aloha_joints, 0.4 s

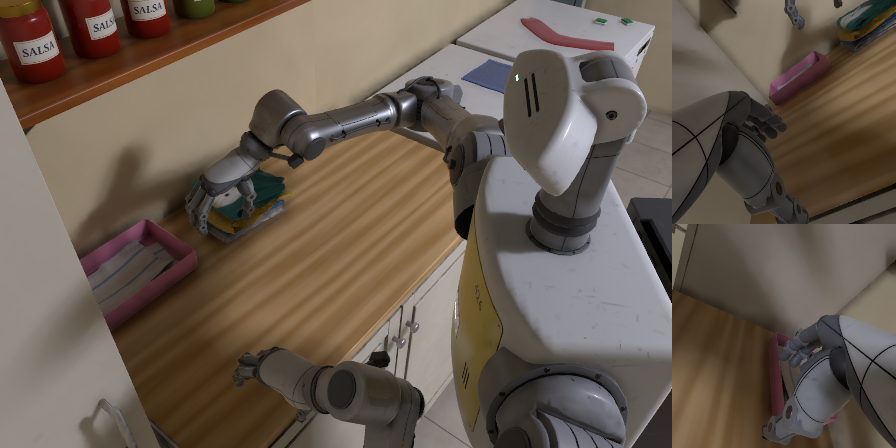R joints 9 74 -9 134 66 -56 17, 537 -344 179, 14 7 -99, 83 54 15, 76, tips 11 5 134, 25 97 136, 7 97 136, -12 98 131. L joints 24 23 -74 141 -17 -91 54, 398 -33 90, 27 -15 -95, -82 48 -31, 94, tips 10 4 134, 25 -107 135, 7 -106 135, -12 -107 131. Torso joints 769. Base. Camera 267 475 915, 5 -74 -67, -100 -6 0
[0.415, 0.394, -1.287, 2.460, -0.288, -1.591, 0.942, 0.91, 0.010, 0.004, 0.134, 0.025, -0.107, 0.135, 0.007, -0.106, 0.135, -0.012, -0.107, 0.131, 0.161, 1.298, -0.156, 2.330, 1.145, -0.984, 0.296, 0.74, 0.011, 0.005, 0.134, 0.025, 0.097, 0.136, 0.007, 0.097, 0.136, -0.012, 0.098, 0.131, 0.769, 0.000, 0.000, 0.000]

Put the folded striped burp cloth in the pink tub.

[0.415, 0.394, -1.288, 2.459, -0.289, -1.592, 0.942, 0.96, 0.010, 0.006, 0.134, 0.025, -0.108, 0.135, 0.006, -0.110, 0.135, -0.011, -0.111, 0.132, 0.008, 1.331, -0.051, 2.443, 1.083, -0.989, 0.408, 0.85, 0.010, -0.001, 0.134, 0.025, 0.103, 0.136, 0.007, 0.103, 0.136, -0.012, 0.104, 0.131, 0.769, 0.000, 0.000, 0.000]
